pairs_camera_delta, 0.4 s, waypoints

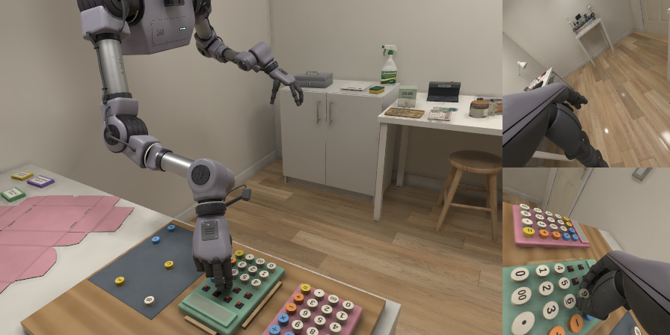R -55 238 763, 8 90 42, 8 41 -91, 13, tips 15 32 124, 22 60 125, 5 60 125, -12 42 56, -28 40 51. L 141 -271 1476, 8 90 42, -91 -10 39, 96, tips 15 12 123, 26 -105 124, 5 -106 125, -16 -106 122, -40 -102 103. Base. Camera 588, -8 -90 -42

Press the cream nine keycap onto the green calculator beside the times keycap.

R: position x=-2 y=+8 z=+9 grip=-13 thumb thumb_x=+4 thumb_y=+30 thumb_z=-13 index index_x=-1 index_y=-17 index_z=-7 middle middle_x=+0 middle_y=-14 middle_z=-7 ring ring_x=+0 ring_y=+1 ring_z=-1 little little_x=+0 little_y=+1 little_z=+0 | base forward=+0 left=+0 turn_left=+0.0
